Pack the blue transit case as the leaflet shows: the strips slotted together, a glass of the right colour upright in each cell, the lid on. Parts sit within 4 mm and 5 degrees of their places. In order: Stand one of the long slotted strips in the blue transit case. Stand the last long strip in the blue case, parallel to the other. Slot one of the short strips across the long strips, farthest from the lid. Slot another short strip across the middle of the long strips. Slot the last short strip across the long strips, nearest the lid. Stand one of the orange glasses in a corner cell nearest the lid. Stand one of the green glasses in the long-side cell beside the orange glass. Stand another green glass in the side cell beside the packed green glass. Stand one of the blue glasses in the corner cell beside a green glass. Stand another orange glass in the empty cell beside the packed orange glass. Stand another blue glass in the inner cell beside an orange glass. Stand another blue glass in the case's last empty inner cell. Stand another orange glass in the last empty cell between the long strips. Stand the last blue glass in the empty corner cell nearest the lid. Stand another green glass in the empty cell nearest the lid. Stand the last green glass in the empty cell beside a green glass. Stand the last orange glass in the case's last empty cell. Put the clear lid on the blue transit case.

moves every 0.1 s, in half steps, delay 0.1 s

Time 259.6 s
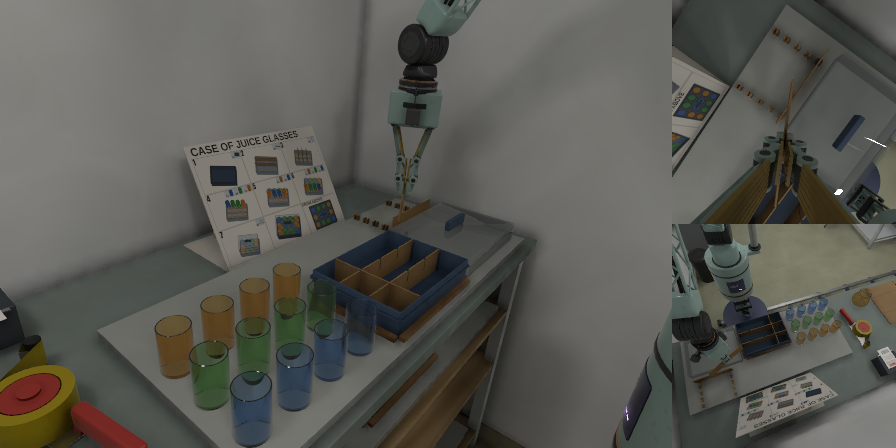C524 R549585517500600502598500482002e598412454

R488500436497464499500
R486500436497464499500
R489500437496464500500
R487500438496462502500
R488500436498462501500
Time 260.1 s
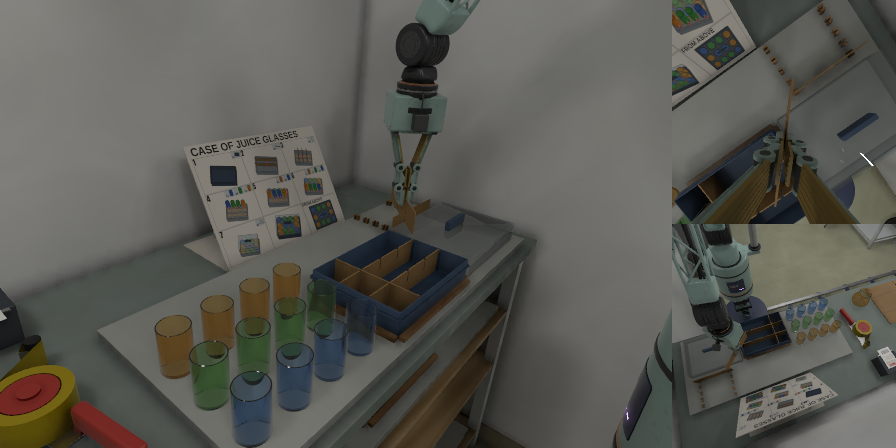C524 R546585500500600501599499516002e595408445

R488498436498464501500
R489500437497464499500
R491500437497464499500
R488500436497464499500
R488500436498462501500
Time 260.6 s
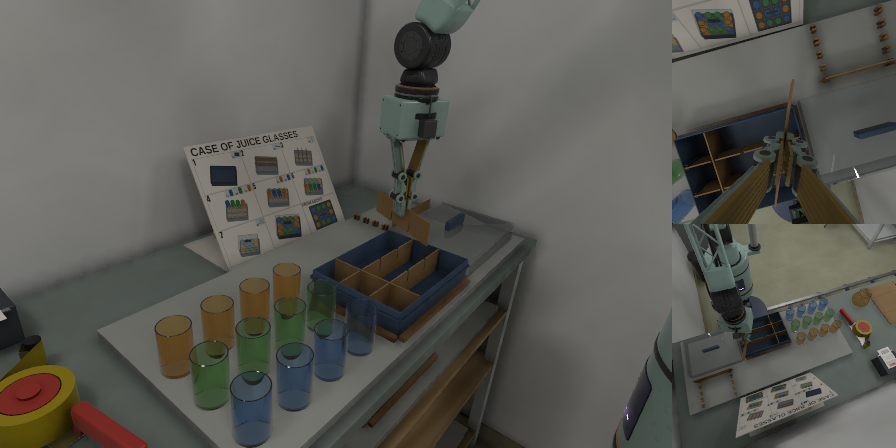C524 R543585484500600501588499548002e594405436

R486500436496464502500
R488502431496464500500
R487504427497468499500
R487512427497478499500
R486520436498490501500
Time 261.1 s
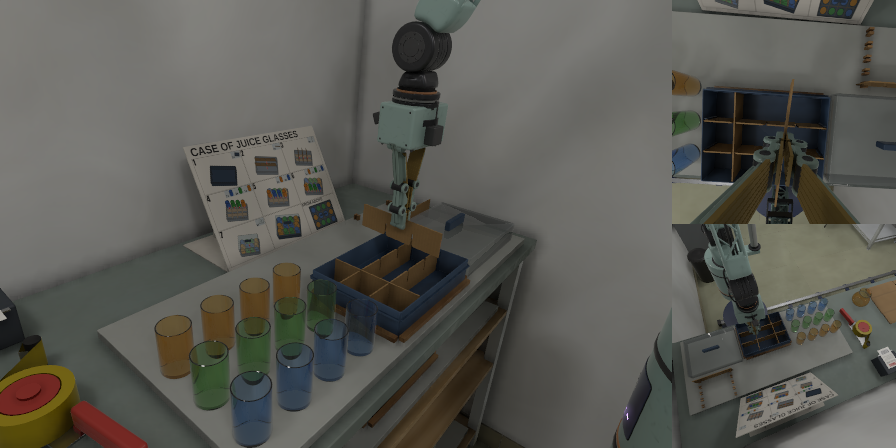C524 R540585466500600501567499574002e591402426

R490528456496496502500
R496528480
R500520496
R502512499
hold
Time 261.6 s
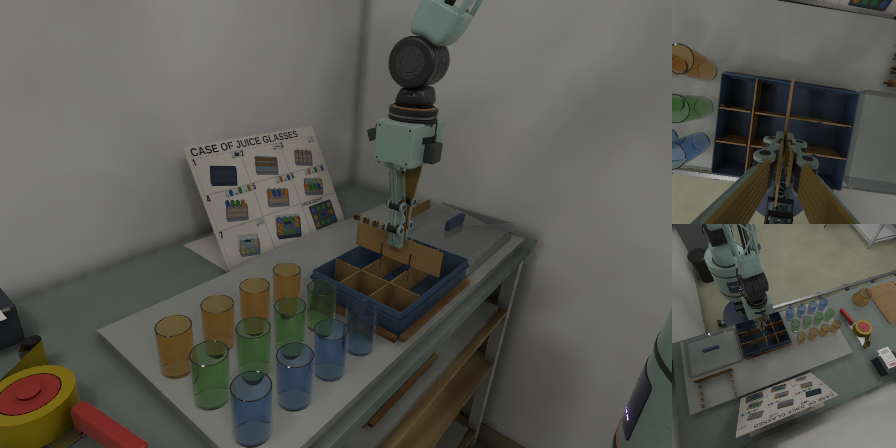C524 R538591456500600500563500577002e586404424

hold
hold
R498502501499500498500
R496506502497500497500
R497508503495502493500
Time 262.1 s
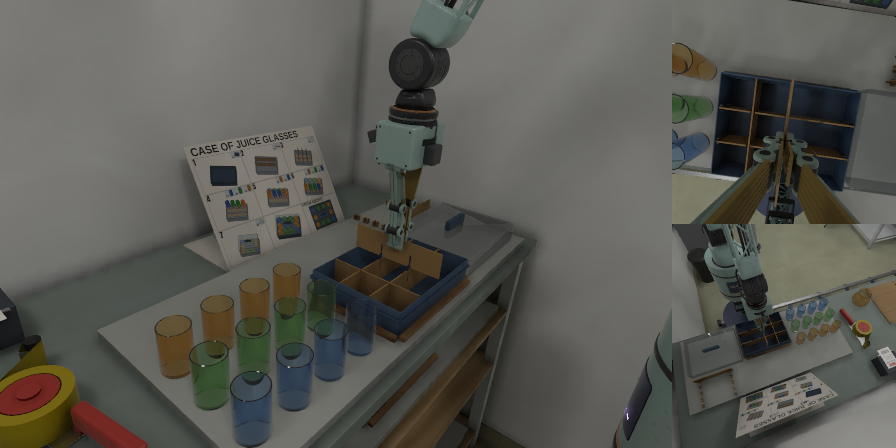C524 R538592456500600500563500577002e586404424

R497508503495502493500
R495508504496500495500
R495508504
R497506503
R500504500503500503500
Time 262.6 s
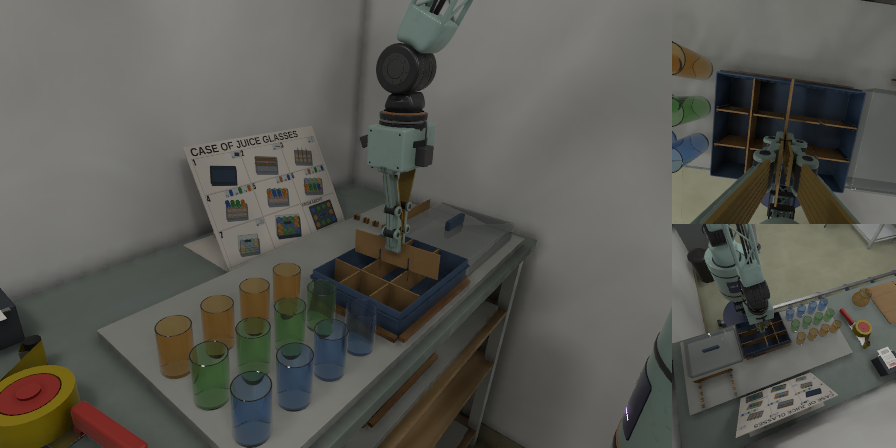C524 R537594457505600496564500577002e582407427

R502506499505500507500
R501506497505500507500
R502508499503500503500
R501508497503500501500
R502512499
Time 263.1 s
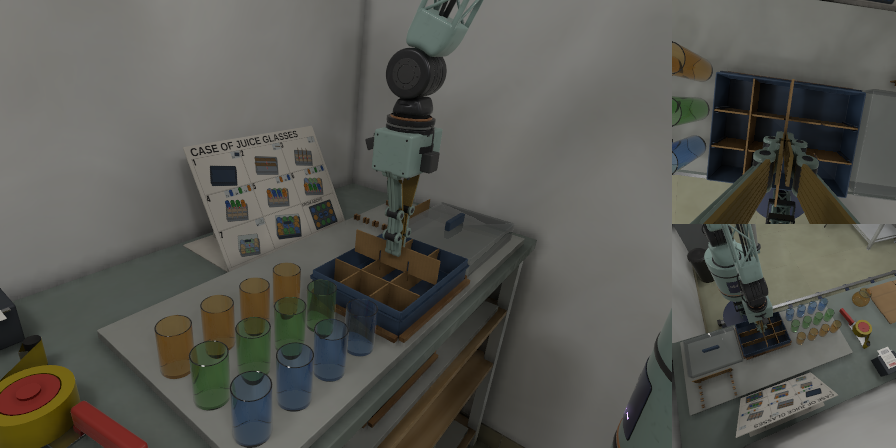C524 R537596457500600500564500577002e583407426

R502510499
R500512500
R500510500
R500510500
R500510500
